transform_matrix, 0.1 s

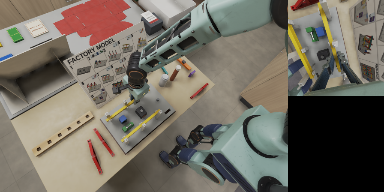R 467 235 104, 0 1 -100, 100 1 0, 15. Base. Camera 283 408 741, 24 -32 -92, -63 -77 10
matrix: -0.012 1.000 0.000 0.467 1.000 0.012 0.005 0.235 0.005 0.001 -1.000 0.104; gripper: 0.015
base: 0.000 0.000 0.000

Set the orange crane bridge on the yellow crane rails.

matrix: -0.013 1.000 0.001 0.467 1.000 0.013 0.005 0.236 0.005 0.001 -1.000 0.104; gripper: 0.022
